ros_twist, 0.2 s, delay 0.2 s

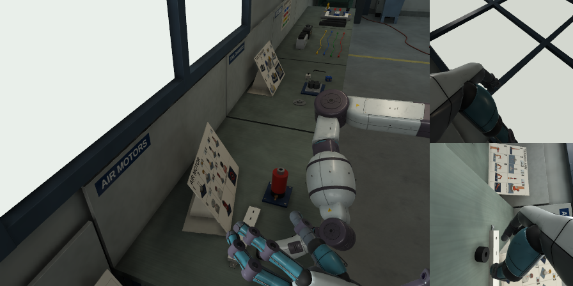R 605 116 89, 49 -48 -73, 71 70 1, 37, tips 22 18 153, 22 97 155, 8 54 93. L 569 454 602, 79 -59 17, -50 -77 -39, 119, tips 21 14 152, 30 -130 154, 6 -130 154. Base. Camera 524 792 1003, 32 -75 -58, -93 -37 -2

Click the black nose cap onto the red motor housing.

right_twist: {linear: {x: 0.009, y: -0.014, z: -0.067}, angular: {x: -0.01, y: 0.01, z: 0.58}}
right_gripper: {position: 0.037}
right_thumb: {thumb_x: 0.000, thumb_y: 0.000, thumb_z: 0.000}
right_index: {index_x: 0.000, index_y: 0.000, index_z: 0.000}
right_middle: {middle_x: 0.000, middle_y: 0.000, middle_z: 0.000}
left_twist: {linear: {x: 0.000, y: 0.000, z: 0.000}, angular: {x: 0.00, y: 0.00, z: 0.00}}
left_gripper: {position: 0.119}
left_thumb: {thumb_x: 0.000, thumb_y: 0.000, thumb_z: 0.000}
left_index: {index_x: 0.000, index_y: 0.000, index_z: 0.000}
left_middle: {middle_x: 0.000, middle_y: 0.000, middle_z: 0.000}
cmd_vel: {linear: {x: 0.000, y: 0.000}, angular: {z: 0.00}}
